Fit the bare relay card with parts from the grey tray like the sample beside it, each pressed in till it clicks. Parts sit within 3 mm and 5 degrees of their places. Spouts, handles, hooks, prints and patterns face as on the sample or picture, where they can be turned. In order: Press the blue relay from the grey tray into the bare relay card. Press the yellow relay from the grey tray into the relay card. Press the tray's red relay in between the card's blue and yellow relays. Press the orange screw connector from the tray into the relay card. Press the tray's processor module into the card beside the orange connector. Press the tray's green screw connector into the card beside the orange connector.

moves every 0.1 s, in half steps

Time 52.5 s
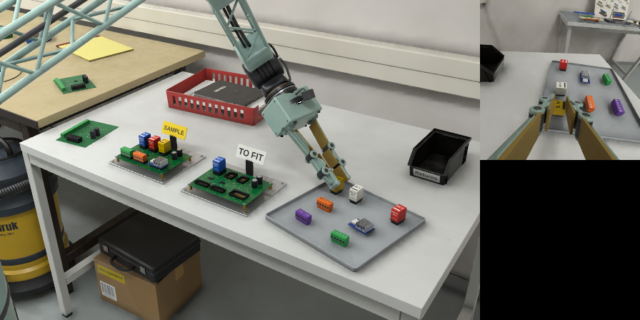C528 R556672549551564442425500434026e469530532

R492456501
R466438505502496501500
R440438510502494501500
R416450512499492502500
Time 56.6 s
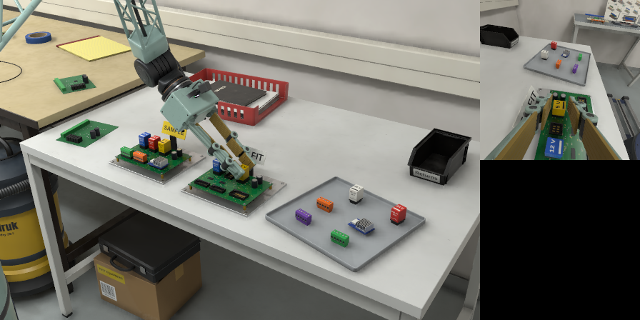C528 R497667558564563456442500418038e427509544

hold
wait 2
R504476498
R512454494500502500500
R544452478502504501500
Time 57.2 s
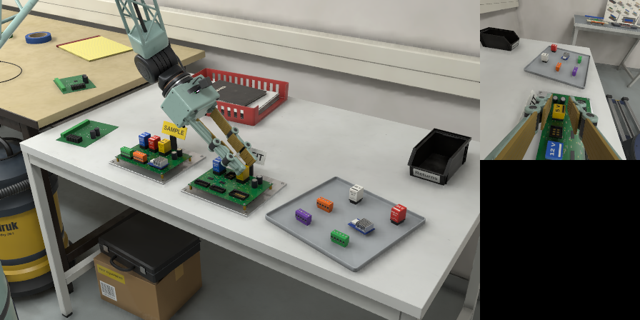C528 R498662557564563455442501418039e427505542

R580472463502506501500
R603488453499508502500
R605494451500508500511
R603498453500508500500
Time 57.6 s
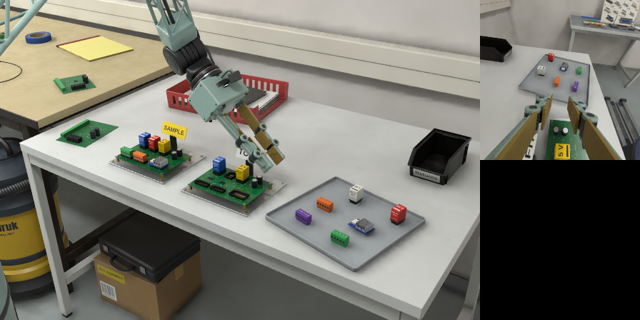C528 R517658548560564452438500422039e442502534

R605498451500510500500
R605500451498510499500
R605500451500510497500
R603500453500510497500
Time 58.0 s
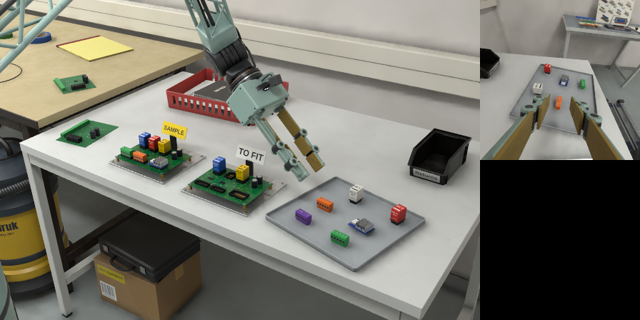C528 R539658537555565447431499427049e459505527

R605502451500510497500
R605504451500508497500
R605502451500508497500
R605502454501508496500
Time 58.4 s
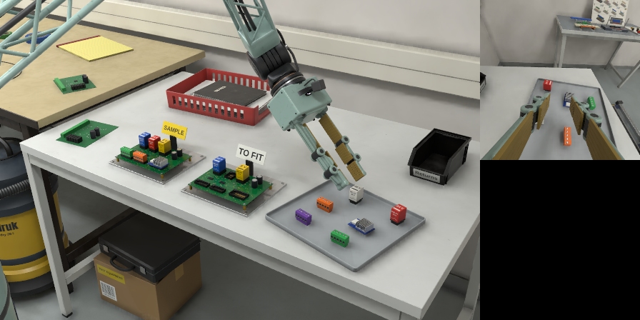C528 R562658527550564442425499433049e474510519

R602508454501508496500
R595512457500504497500
R585516461500502497500
R560524473
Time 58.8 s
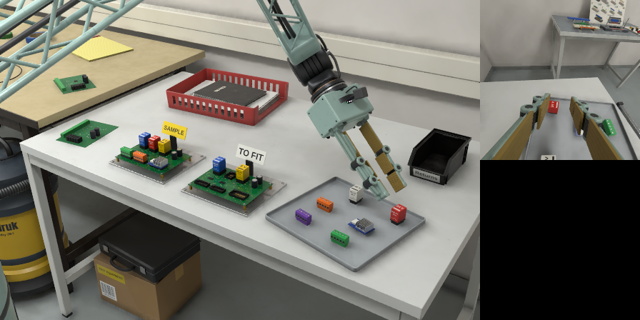C528 R582661517547565440422499438049e487518512

R538526483
R515518494498498496500
hold
R499500504
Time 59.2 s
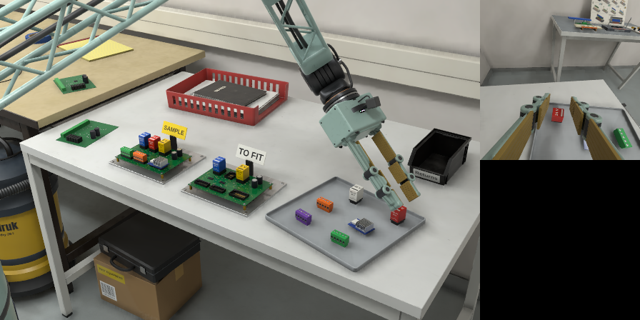C528 R587664515547564439421499438049e491523511

R500500500501498498500
hold
R500500500
hold
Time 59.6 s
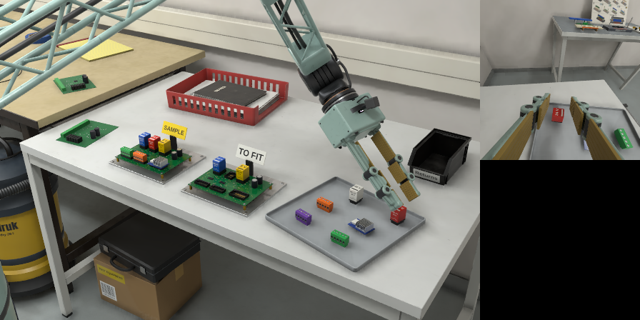C528 R587664515548563440422500438049e490522511

hold
R499518502
R498534503
R499540502
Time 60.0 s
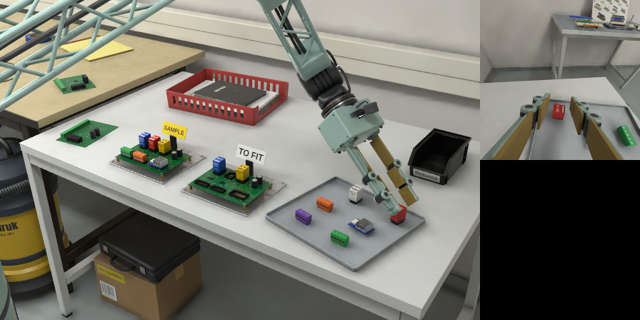C528 R586669515548564439422500438049e491525512

R500532500
R500518500
hold
hold
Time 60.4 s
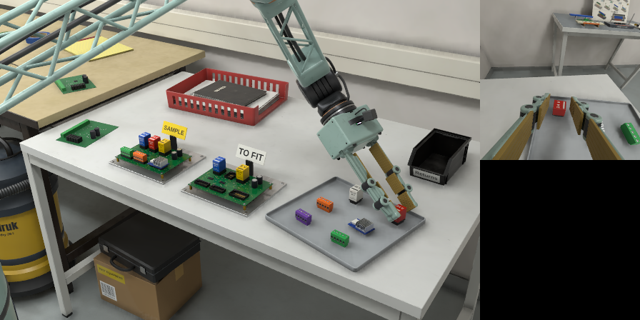C528 R586672515548563440422500438049e492528513

R500500500500500500460
R500500500500500500460
R500500500500500500460
hold
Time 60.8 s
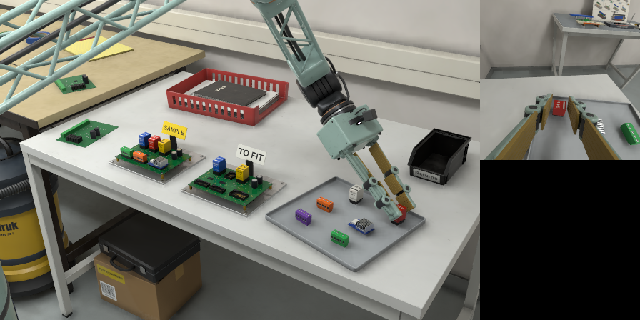C528 R586672515548563439422500438031e492528513

R500502500500500500462
hold
hold
hold
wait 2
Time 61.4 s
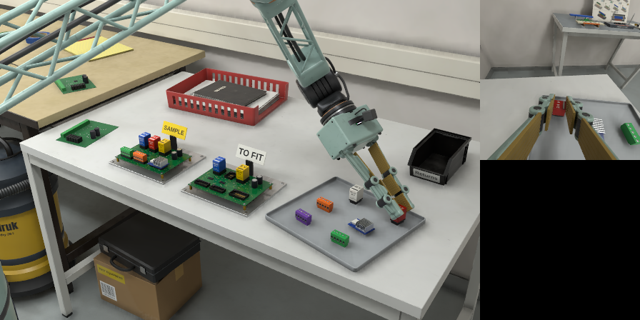C528 R586672515548563439422500438026e492528513

R497476500
R492450504
R469428514502498501500
R445428526502496501500
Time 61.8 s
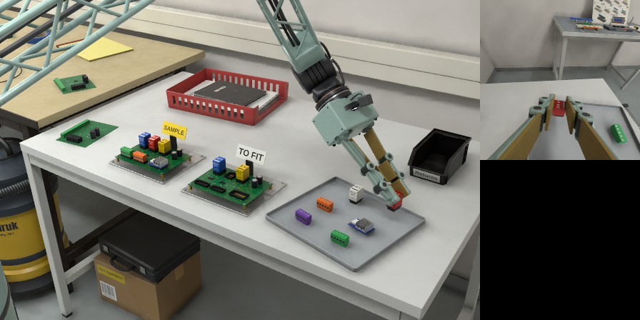C528 R584663516549564441423501436026e488520512

R424438538499496502500
R408456546499496502500
R402474547496496502500
R398484549497494500500
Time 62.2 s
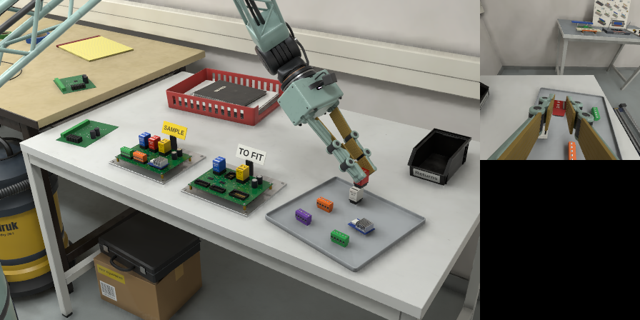C528 R563653527553564444427501431026e475507516

R397492550499494502500
R395496549500494503500
R397498550499494504500
R397500550498494503500
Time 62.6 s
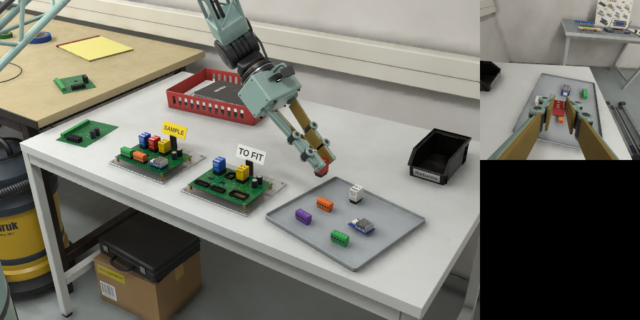C528 R541652538557564448432501427026e460501524

R397502550499492502500
R397502550499492502500
R395502549499492502500
R397502550499494502500
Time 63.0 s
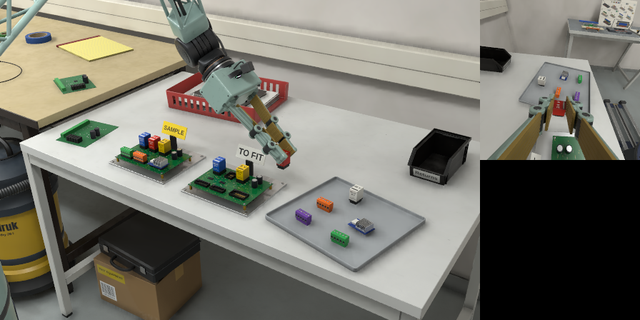C528 R520652548561563451437501422026e444499531

R397504550499494502500
R397506550500494503500
R400512550499494502500
R406518545499496502500
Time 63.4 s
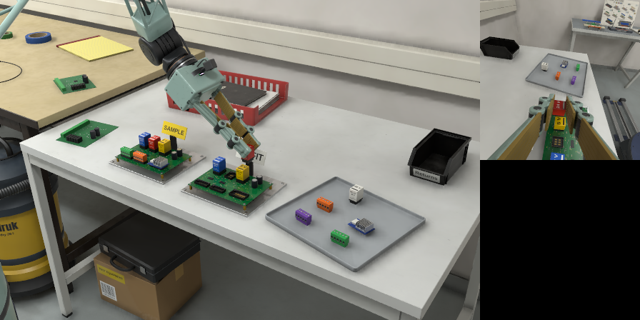C528 R498653559563563454441501419026e428499538

R428532536
R453542522
R480546510
R495540504
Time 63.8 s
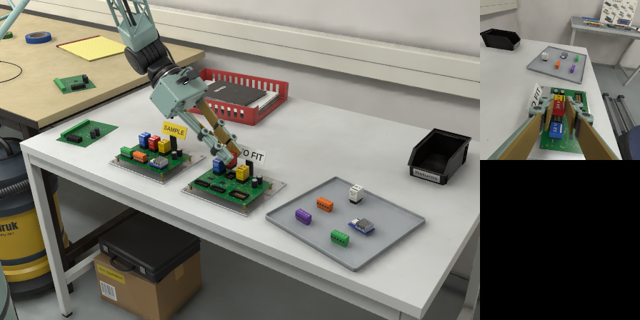C528 R490661563563562454441500419026e421506544

R502524501
R500508500502498501500
hold
hold
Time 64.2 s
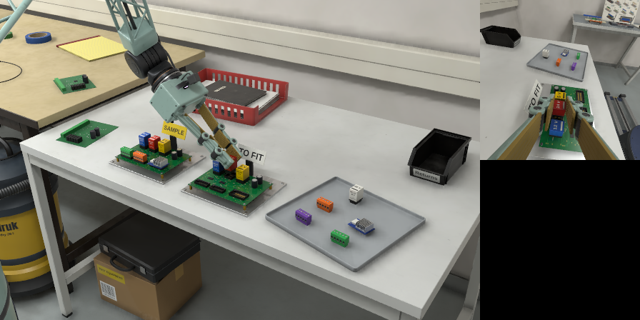C528 R490664563563563455442500419026e421508545

R502506501
R502510501
R500514500
R500514500
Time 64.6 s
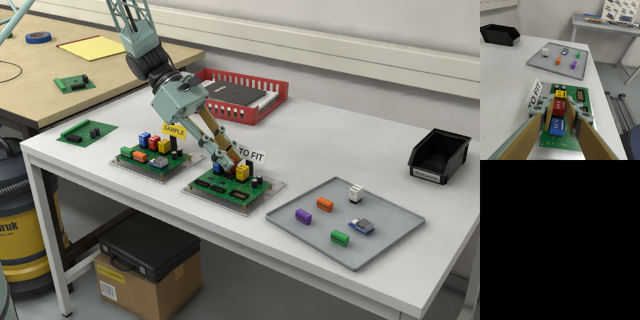C528 R490666563563563454441500419026e421509546

R500518500
R503524500502500501500
R504530498
R504534498
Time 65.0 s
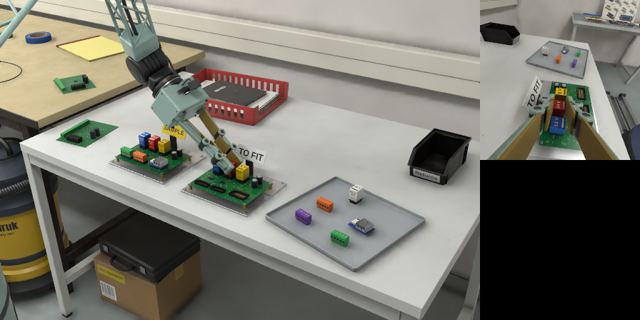C528 R490668563563563454441500419026e421511547

R504530498
hold
R504530498
hold
R504528498
R503514500
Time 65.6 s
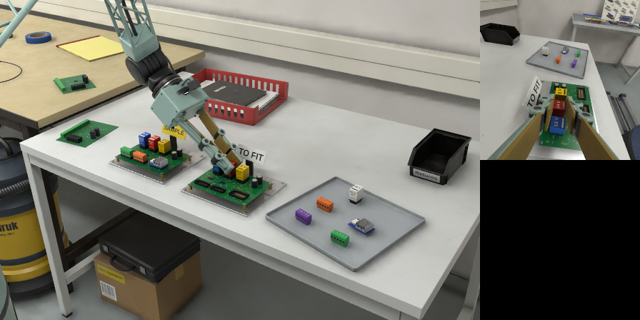C528 R490668563563563454441500419026e421512547

R502500501502500501500
R502498501
hold
R500496500
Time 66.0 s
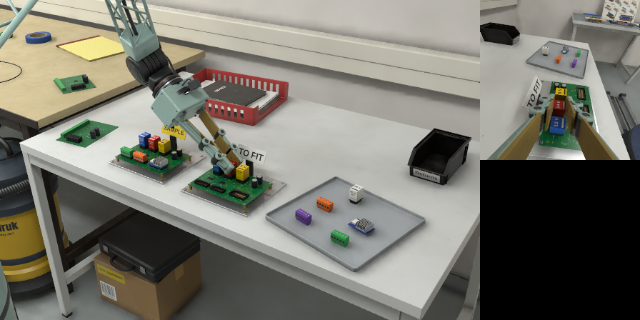C528 R490668563563563454441500419026e421511546

hold
R500496500500500500512
hold
hold
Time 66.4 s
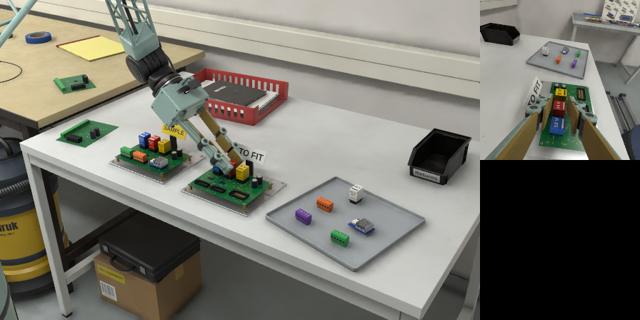C528 R490667563563563454441500419038e421511546

R500502500
hold
hold
hold
R500478500
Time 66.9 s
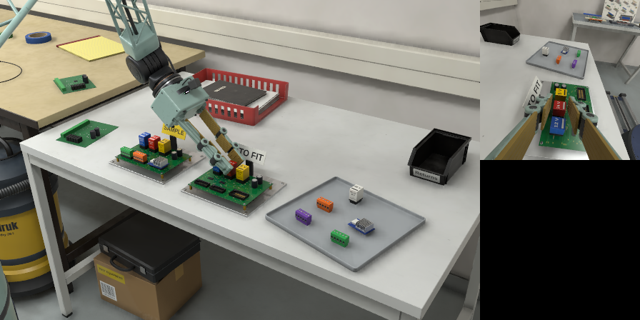C528 R490667563563563454441500419038e421511546

R504458498
R530454483
R561468466500502500500
R583482453500506500500
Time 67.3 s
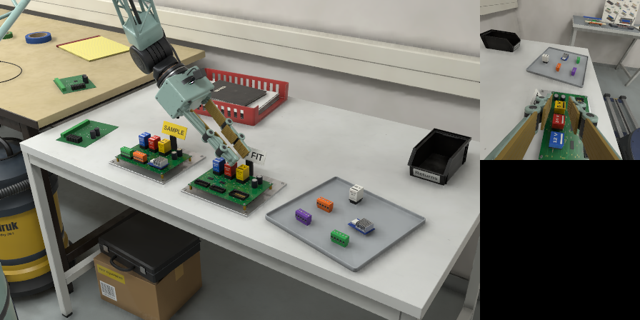C528 R494660561563563455441500419039e425504542

R589492449500508500500
R593498447500508500500
R593498447500508500500
R593498447500508500500
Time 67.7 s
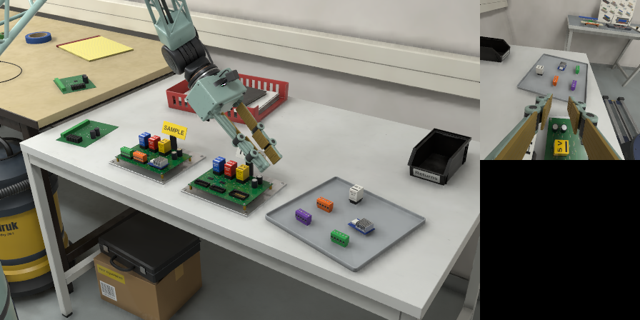C528 R515658548559564451436500423039e441502535

R591502449500508500500
R593506447501508498500
R590506450501506498500
R582510454501504498500
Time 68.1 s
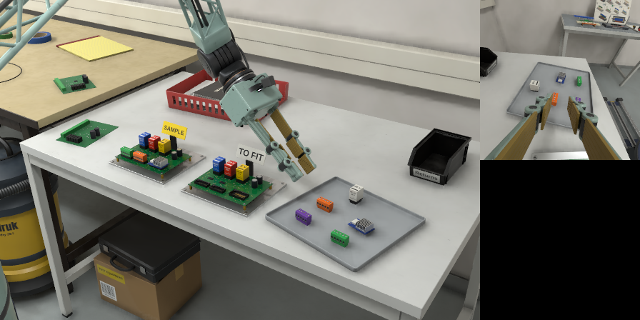C528 R532659538555565448432500427038e456504528

R567516461501504498500
R547524471
R529526484
R512516494
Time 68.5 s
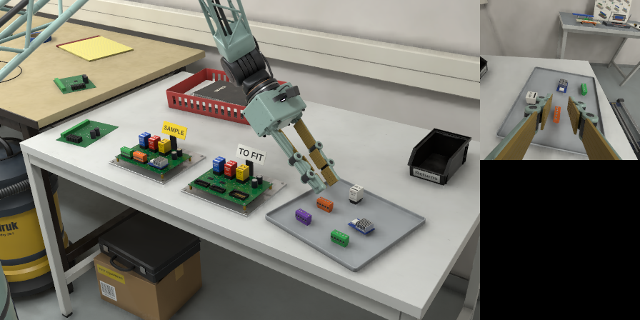C528 R546663530554565446429500429039e465508524

R503506500
hold
hold
R498524503500500500500
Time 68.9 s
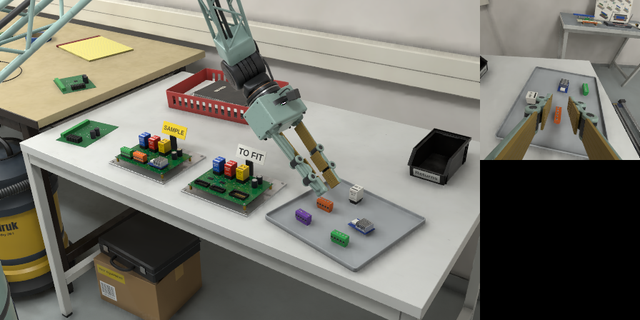C528 R546664530555565447430500429038e465508525

R498546503500502500500
R499554502
R500540500
R499522502
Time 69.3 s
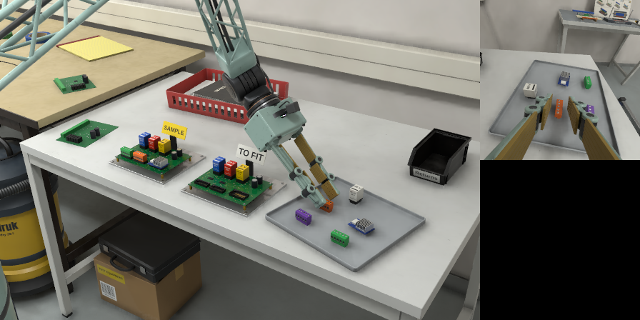C528 R546673530554564446429500430039e467517528

hold
hold
R500500500502500501461
hold
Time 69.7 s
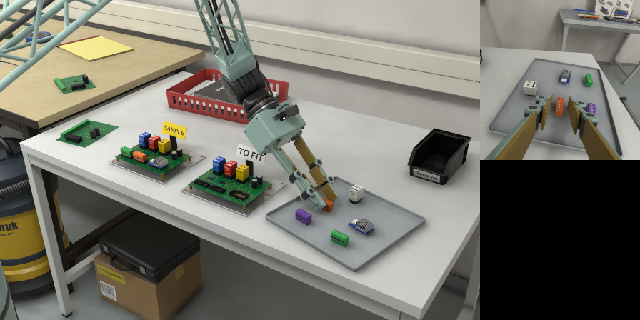C528 R546674531554565446429500429038e467517528

R501500498500500500500
hold
R500500500
hold
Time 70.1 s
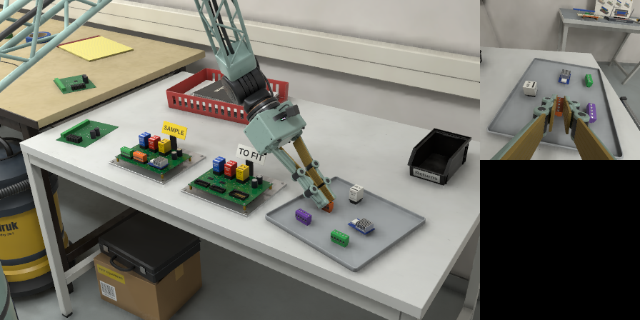C528 R546674530554565446429500429015e467517528

hold
hold
R496476502
R488454503
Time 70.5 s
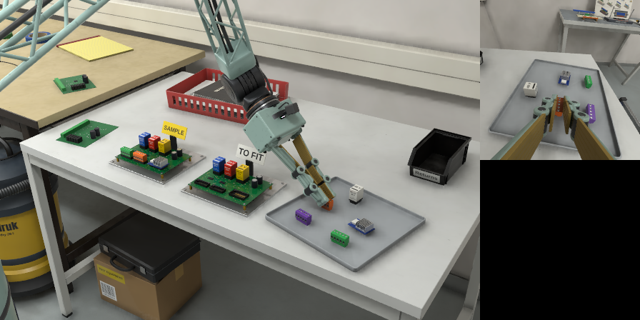C528 R545671531554564446429501429014e467516528

R456442512500498500500
R427452517499496502500
R402464524497494500500
R395478526497494500500
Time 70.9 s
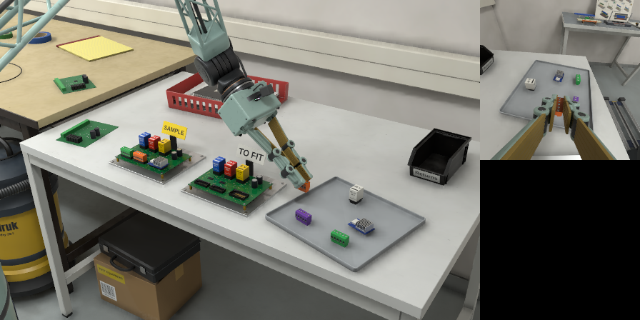C528 R532662534557565449432501426014e455504528

R392492527497494500500
R392496527499494502500
R391500525499494502500
R390502527498494503500
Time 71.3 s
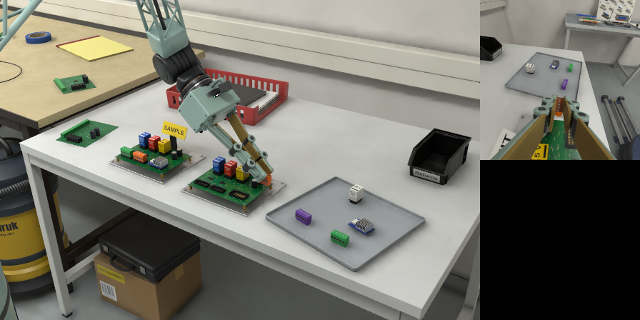C528 R506661541561564453438501421014e438499534

R391504528498494503500
R395506526499496502500
R409508521499496502500
R427512517
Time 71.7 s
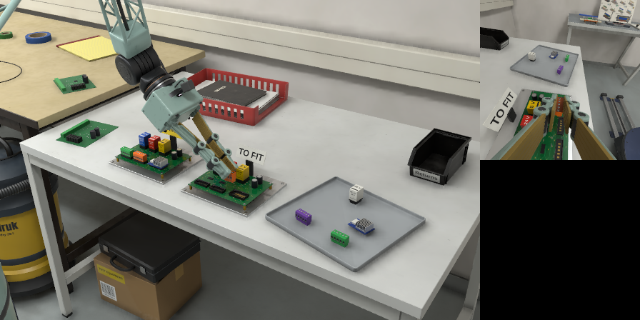C528 R486662546563564456442501418014e422499540

R454520511
R476528505500502503500
R492522501
hold
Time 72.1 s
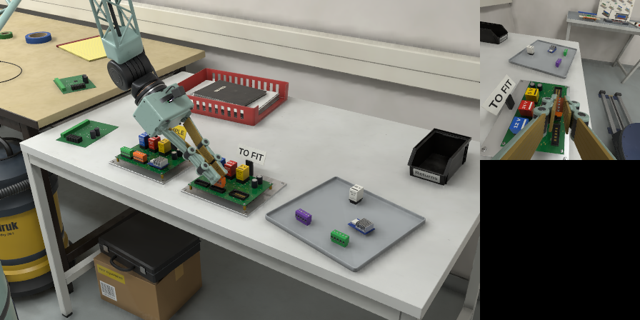C528 R481666547562564455441500419014e418502543

hold
hold
R500506500
R499510502
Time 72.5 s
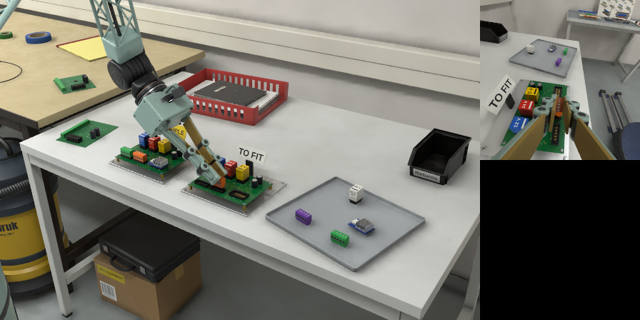C528 R481667547562565455441500419014e418502543

R499514502
R500514500
R501518498502500501500
R501522498502500504500
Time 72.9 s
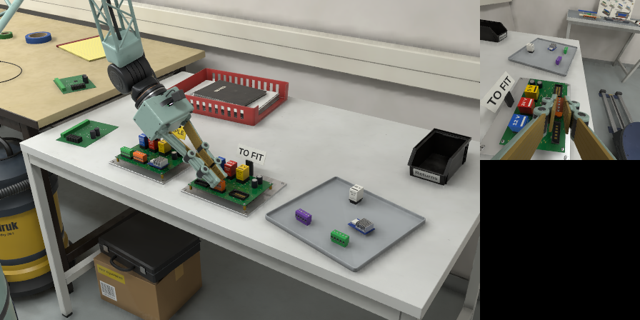C528 R481669547562564455441500419014e418504544

R503530500504500505500
R503534500504500505500
R503530500
hold
hold
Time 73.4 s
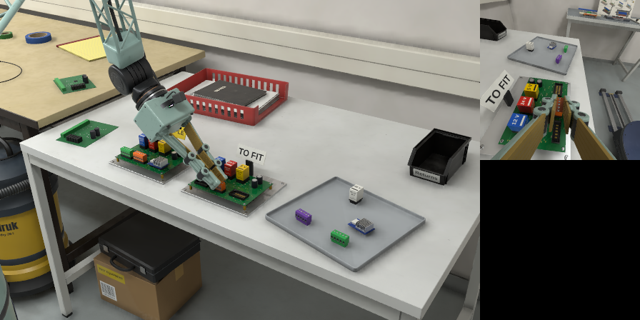C528 R481670547562565455441500419014e418505544

R503514500500500503500
R502500501500500500500
R500498500
hold
hold
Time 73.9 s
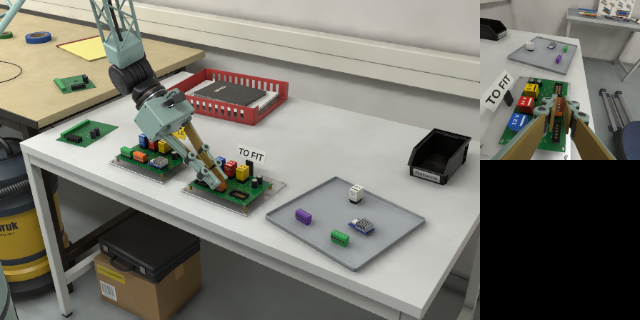C528 R481670547562565455441500419014e418505544

R500498500500500500512
hold
hold
hold
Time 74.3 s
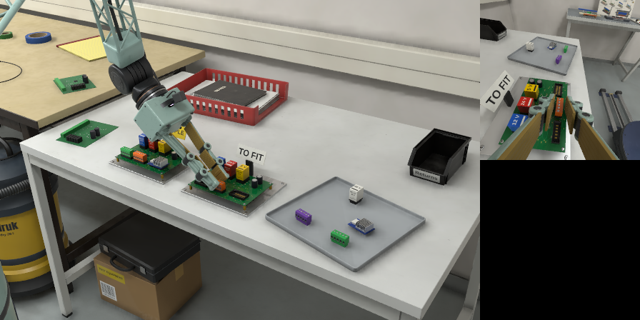C528 R481670547562565455441500419026e418505544

hold
R500500500
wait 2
R504480498
R514460495
R544456481502502501500
R575470467500506500500
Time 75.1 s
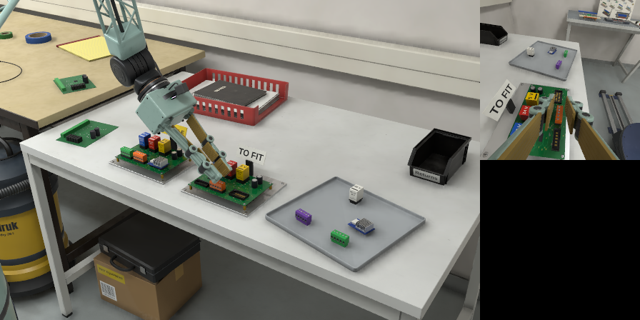C528 R485663546561565456441501419027e421499540

R594482458500508500500
R596488459500508500524
R597494458500510500500
R598498456500510500500
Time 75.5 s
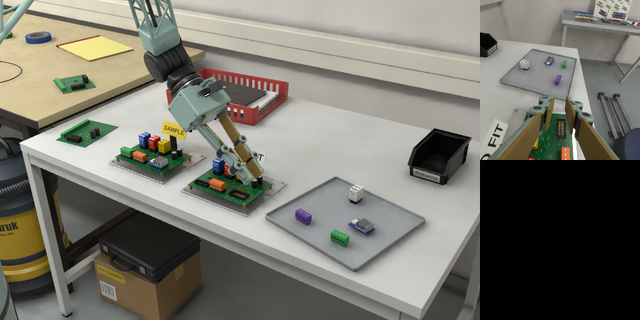C528 R505660537557566452436500424029e437497533

R598498453498510499500
R597498455500510497500
R597502458500510497500
R598500456500510497500
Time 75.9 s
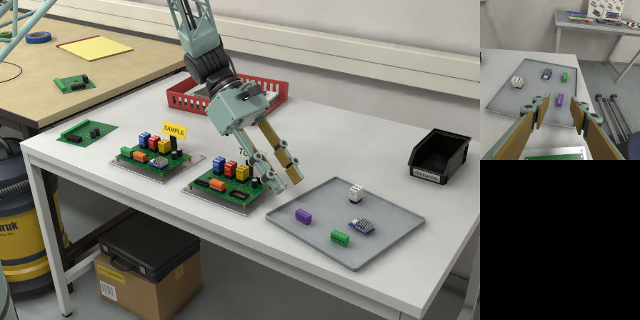C528 R526660527553566446429499429051e454499526

R598500456500510497500
R598502456500510497500
R597504458498508496500
R596506459498506496500
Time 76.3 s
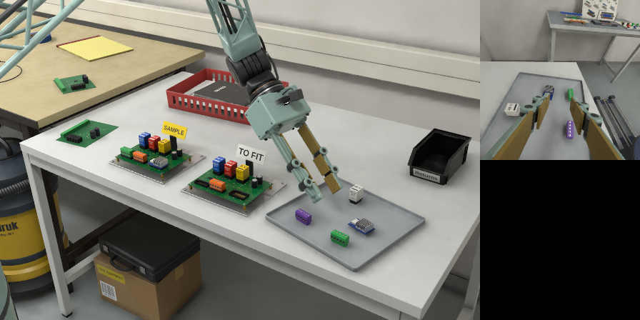C528 R546661517548566441423499436050e470504519

R589506462501506496500
R576508465501504496500
R556514475
R536518485
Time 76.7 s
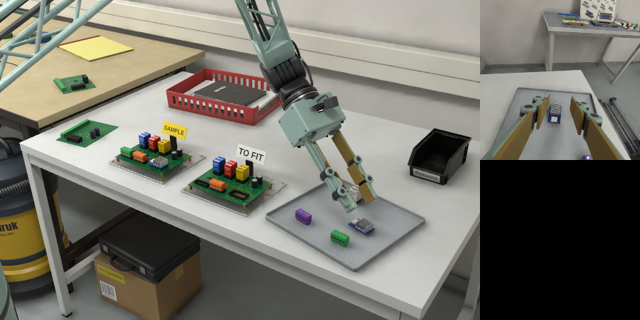C528 R563663509545565439420499439050e481509513

R518512493
R506504499500498497500
hold
hold
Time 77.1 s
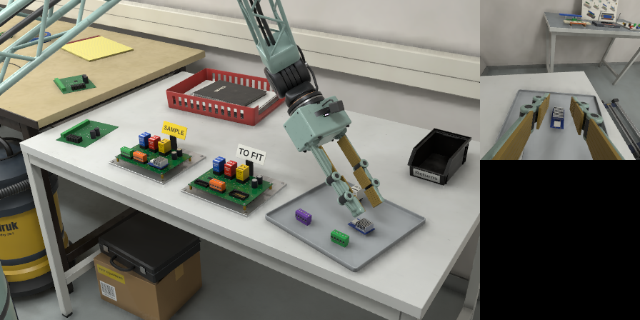C528 R565664509547565440421500439050e482510512

R497524500
R496546499
R497552500
R500538500
